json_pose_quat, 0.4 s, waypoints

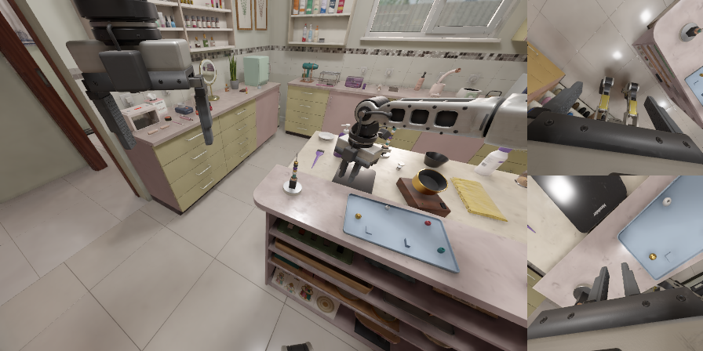R 527 -322 834, 0 0 -100, -88 -47 0, 23. L 388 110 1066, 0 0 -100, 0 -100 0, 110. Base. Camera 125 -9 1194, 77 -8 -64, -11 -99 0
{"right": {"position": [0.527, -0.322, 0.834], "rotation": [0.002, -0.858, 0.514, 0.000], "gripper": 0.023}, "left": {"position": [0.388, 0.110, 1.066], "rotation": [0.001, 1.000, 0.001, 0.000], "gripper": 0.110}, "base": [0.000, 0.000, 0.000]}

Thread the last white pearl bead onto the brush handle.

{"right": {"position": [0.458, -0.450, 0.788], "rotation": [0.000, -0.936, 0.353, 0.000]}, "left": {"position": [0.389, 0.110, 1.065]}}
